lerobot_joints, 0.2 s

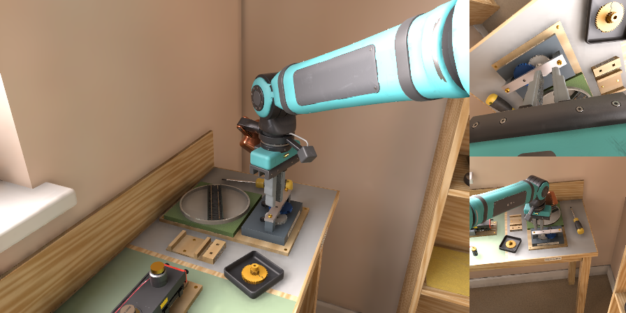R joints 44 4 106 0 69 -24, 508 -430 94, 0 0 -100, 33 94 0, 16. Camera 338 214 494, 34 -84 -42, -93 -37 -1
{"j1.pos": 43.8, "j2.pos": 4.1, "j3.pos": 106.2, "j4.pos": -0.2, "j5.pos": 69.5, "j6.pos": -24.4, "grip.pos": 14}

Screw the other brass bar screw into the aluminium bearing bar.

{"j1.pos": 45.6, "j2.pos": 5.7, "j3.pos": 104.2, "j4.pos": -0.1, "j5.pos": 69.9, "j6.pos": -59.2, "grip.pos": 14}
